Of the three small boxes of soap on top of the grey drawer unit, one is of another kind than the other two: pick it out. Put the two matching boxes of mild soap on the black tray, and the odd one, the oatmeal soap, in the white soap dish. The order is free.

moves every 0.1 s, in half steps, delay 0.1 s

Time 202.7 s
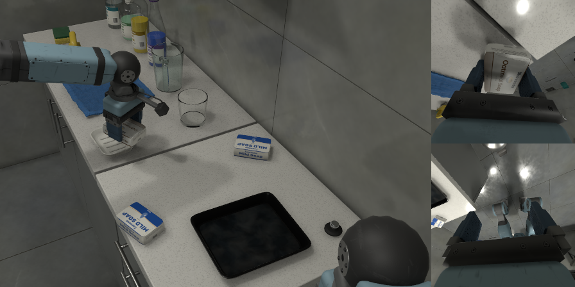C538 R541632319500600500525500403094e537600220 L447674487492599506445500416063e367600437

L470504532503536503500
L468506533503536503500
L471508530503534503500
L472514526502524501500
L479516521502514501500
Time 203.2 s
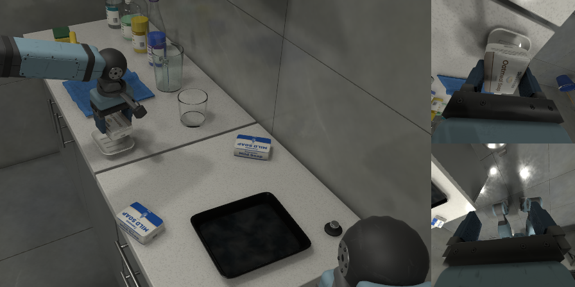C538 R541632319500600500525500403094e537600220 L438676496492599511420500440063e365597436

L488512511
L497504503500502500500
hold
hold
L500512500
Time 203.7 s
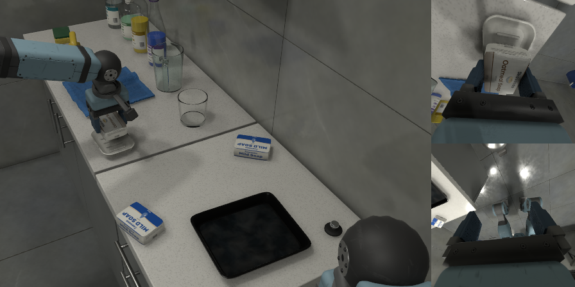C538 R541632319500600500525500403094e537600220 L435679499492599512416500446063e365597436

L501524498
L501532498
L500532500
L500526500
L500518500
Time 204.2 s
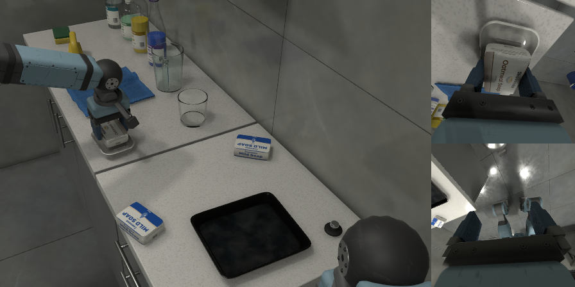C538 R541632319500600500525500403094e537600220 L435685499492599512416500445063e367600437

L498508499
L498502499
hold
hold
L500500500500500500514
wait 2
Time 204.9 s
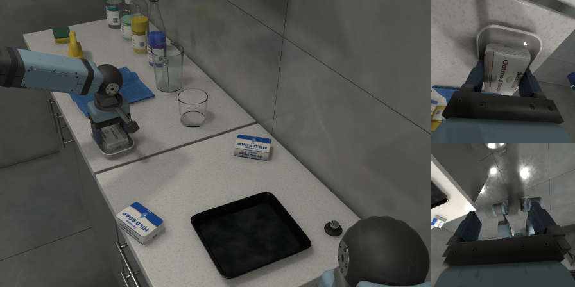C538 R541632319500600500525500403094e537600220 L435688499492599512416500445063e367601437

hold
hold
hold
L500492500
L500474500
L504452490
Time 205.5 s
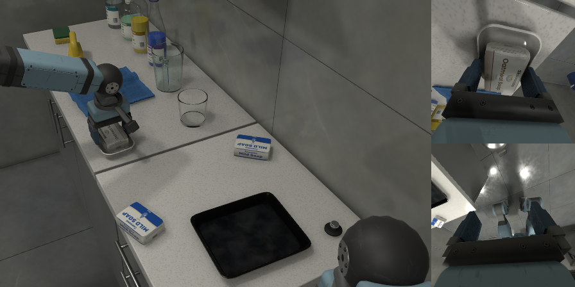C538 R541632319500600500525500403094e537600220 L435686499492599512416500445077e367600437

L512434471498498499500
L520436446497494497500
L530456420496492499500
L536480404494490498517
L538498398495488496500
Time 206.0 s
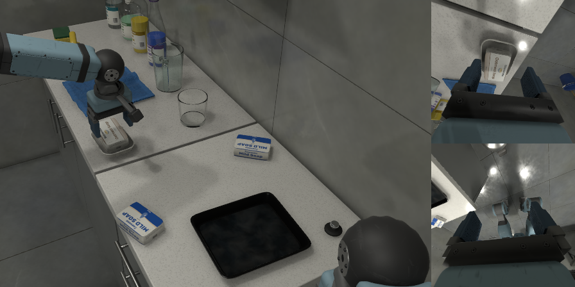C538 R541632319500600500525500403094e537600220 L441672484493599510419500442077e363592434

L539504396495488496500
L539508396494488495500
L539510396493488496500
L539510396494488498500
L541510395495488496500
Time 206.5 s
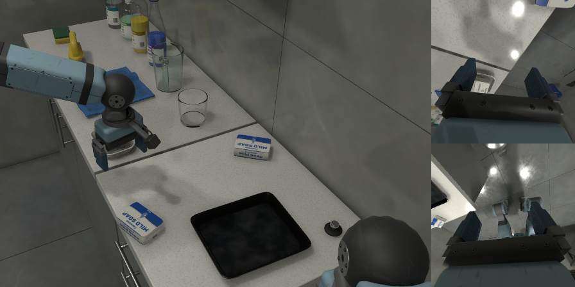C538 R541632319500600500525500403094e537600220 L452673456496600505426500433094e362591433

L539512396494488495500
L538516401494490495500
L536520407495490496500
L529522424497492497500
L519524450
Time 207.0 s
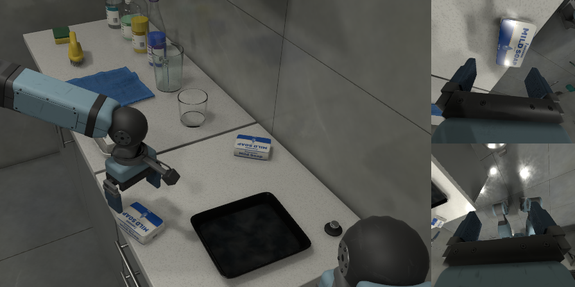C538 R541632319500600500525500403094e537600220 L462678429499600501434500425094e367599437

L509518474
L504508490498500499500
hold
hold
hold
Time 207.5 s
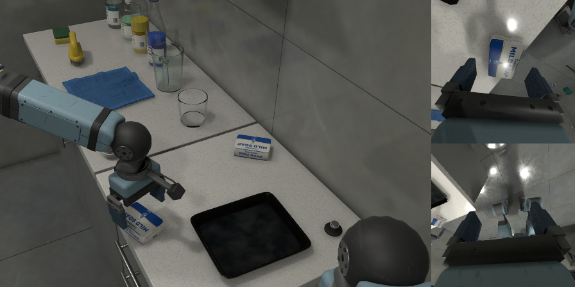C538 R541632319500600500525500403094e537600220 L464680424500600500434500425094e370605438

L500512500
L498526499
L500538497
L501542498
L500536500
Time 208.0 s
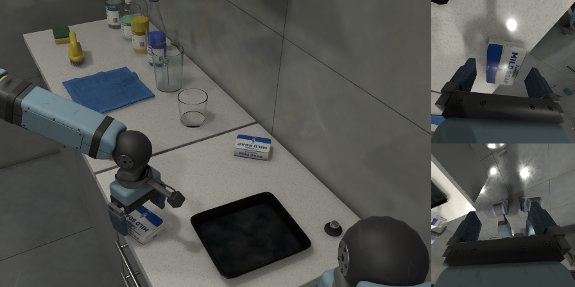C538 R541632319500600500525500403094e537600220 L464687424500600500434500425094e371607439

L500526500
L500512500
hold
hold
L500500500500500500467
hold
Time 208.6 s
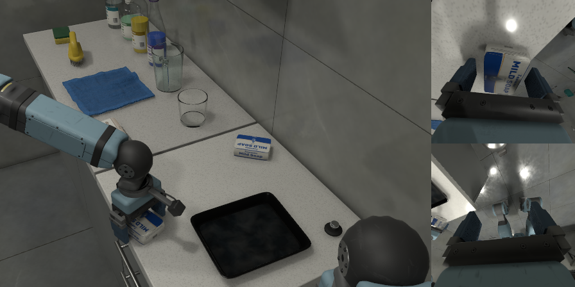C538 R541632319500600500525500403094e537600220 L464691424500600500434500425094e372609440

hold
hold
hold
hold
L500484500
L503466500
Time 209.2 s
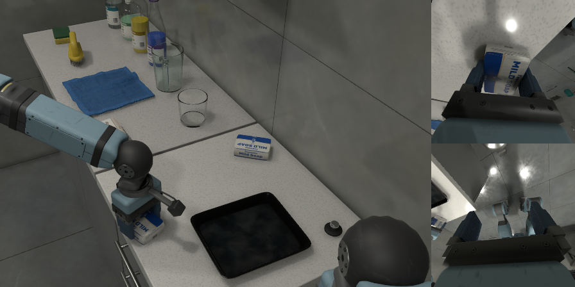C538 R541632319500600500525500403094e537600220 L464692424500600500434500425063e372609440

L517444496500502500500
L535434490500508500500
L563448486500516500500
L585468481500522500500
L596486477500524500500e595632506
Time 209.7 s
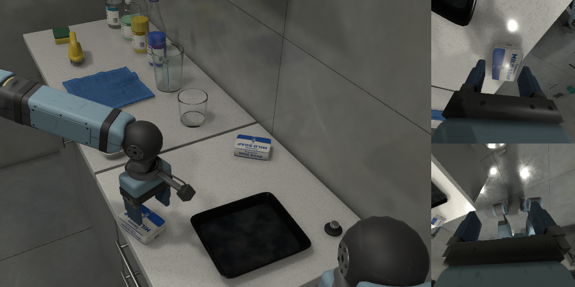C538 R541632319500600500525500403094e537600220 L472678422500600500429500429063e375615441

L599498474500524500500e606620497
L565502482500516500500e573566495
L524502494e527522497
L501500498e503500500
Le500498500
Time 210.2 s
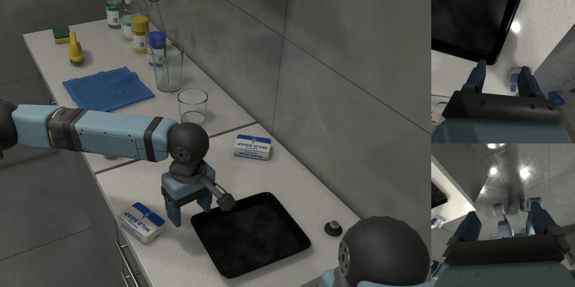C538 R541632319500600500525500403094e537600220 L491676418500600500419500442061e394639441

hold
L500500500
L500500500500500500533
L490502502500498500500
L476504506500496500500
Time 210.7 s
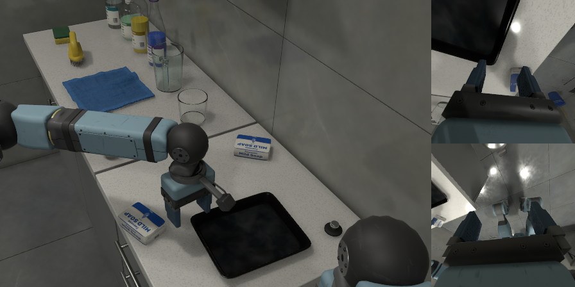C538 R541632319500600500525500403094e537601220 L491676417500600500419500441062e394639441

L454506510500490500500
L432510518500482500500
L419512520500478500500
L415512519500476500500
L429510515500482500500
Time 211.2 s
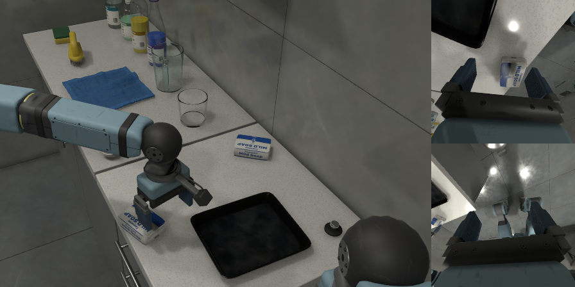C538 R541632319500600500525500403094e537601220 L477679421500600500427500432094e379622441

L451508511500490500500
L475506507500494500500
L489504504
hold
hold
